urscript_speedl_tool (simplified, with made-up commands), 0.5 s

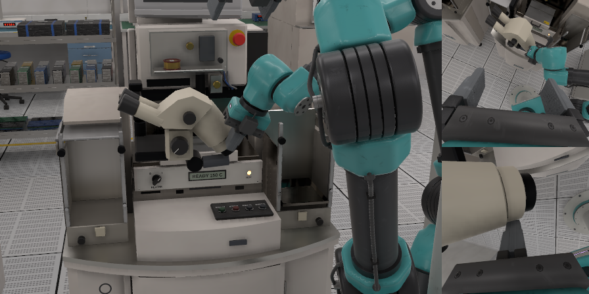R 25 431 1327, -46 87 17, 89 43 18, 0. L 35 100 1111, -32 71 62, 91 4 42, 94. Camera 1557, 0 32 95, 100 0 0

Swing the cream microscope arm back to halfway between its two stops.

right: speedl(in_tool([-0.013, 0.000, -0.010, 0.00, -0.02, 0.01]), a=5)
right: rq_move(255)
left: speedl(in_tool([0.000, 0.000, 0.000, 0.00, 0.00, 0.00]), a=5)
left: rq_move(0)
